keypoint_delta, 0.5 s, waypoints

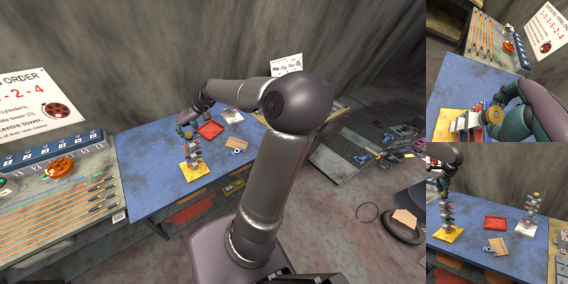R -111 489 480, 1 100 1, -100 1 -7, 25, tips 13 24 124, 24 65 125, 6 65 125, -10 42 56, -22 41 51. Base. Head -19 48. Camera 1638, 0 75 66, 100 0 0

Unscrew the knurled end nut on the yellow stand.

R503500501460501524533500472t501520495i498490497m499490496r500499501l501499501 B500500500 E500500
